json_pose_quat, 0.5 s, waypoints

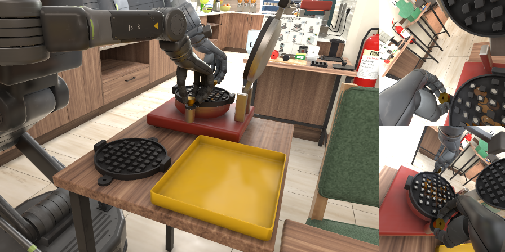R 518 72 866, -1 0 -100, 40 91 0, 18, tips 15 30 124, 21 64 125, 4 63 125, -12 58 122, -28 59 109. L 519 280 866, 1 -1 -100, -66 -75 0, 18, tips 14 -31 124, 20 -65 125, 3 -63 124, -12 -60 122, -27 -61 109. Base. Camera 784 -612 1116, -33 85 -42, 92 38 5
{"right": {"position": [0.518, 0.072, 0.866], "rotation": [0.004, -0.206, -0.978, 0.000], "gripper": 0.018, "thumb": [0.015, 0.030, 0.124], "index": [0.021, 0.064, 0.125], "middle": [0.004, 0.063, 0.125], "ring": [-0.012, 0.058, 0.122], "little": [-0.028, 0.059, 0.109]}, "left": {"position": [0.519, 0.280, 0.866], "rotation": [0.001, 0.936, -0.352, 0.004], "gripper": 0.018, "thumb": [0.014, -0.031, 0.124], "index": [0.020, -0.065, 0.125], "middle": [0.003, -0.063, 0.124], "ring": [-0.012, -0.060, 0.122], "little": [-0.027, -0.061, 0.109]}, "base": [0.000, 0.000, 0.000]}

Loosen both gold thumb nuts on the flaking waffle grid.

{"right": {"position": [0.519, 0.073, 0.867], "rotation": [0.006, 0.066, -0.998, -0.002], "gripper": 0.020, "thumb": [0.015, 0.029, 0.124], "index": [0.022, 0.066, 0.126], "middle": [0.005, 0.064, 0.125], "ring": [-0.012, 0.059, 0.122], "little": [-0.028, 0.061, 0.109]}, "left": {"position": [0.519, 0.281, 0.867], "rotation": [0.001, 0.996, -0.088, -0.002], "gripper": 0.020, "thumb": [0.014, -0.029, 0.124], "index": [0.020, -0.066, 0.125], "middle": [0.004, -0.064, 0.124], "ring": [-0.012, -0.061, 0.122], "little": [-0.027, -0.063, 0.109]}}
